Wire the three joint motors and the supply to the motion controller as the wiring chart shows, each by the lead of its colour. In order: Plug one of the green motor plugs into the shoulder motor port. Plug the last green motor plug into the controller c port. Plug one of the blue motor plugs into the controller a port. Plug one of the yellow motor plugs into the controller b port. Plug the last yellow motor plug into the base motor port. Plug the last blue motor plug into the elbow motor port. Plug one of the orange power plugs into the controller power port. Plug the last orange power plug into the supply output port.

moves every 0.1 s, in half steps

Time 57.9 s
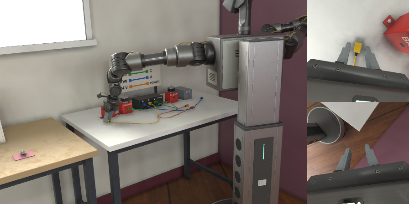C515 R673606783486599502511500599036e741524770 L426654722469594514541500591037e461557661

hold
hold
hold
L502500499501500502463
hold
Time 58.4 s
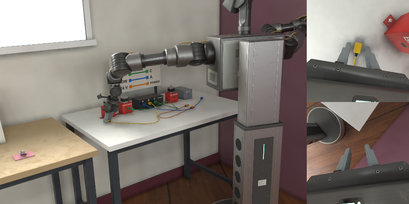C515 R673606783486599502511500599036e741524770 L427655722469594515541499591037e461558661

hold
hold
hold
hold
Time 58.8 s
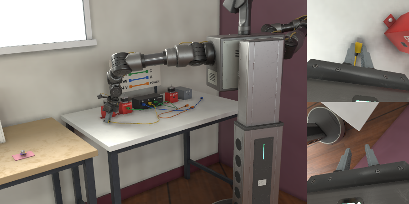C515 R673606783486599502511500599036e741524770 L427655722469594515541499591016e461558661

L500490500
L500470500
L500456500
L500452500
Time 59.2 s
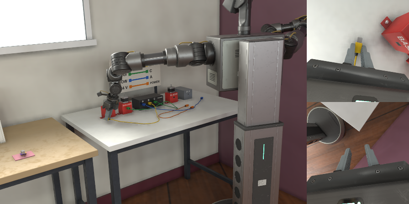C515 R673606783486599502511500599036e741524770 L427649722469594515541499591016e462556659

L499464498
L500482500
hold
hold
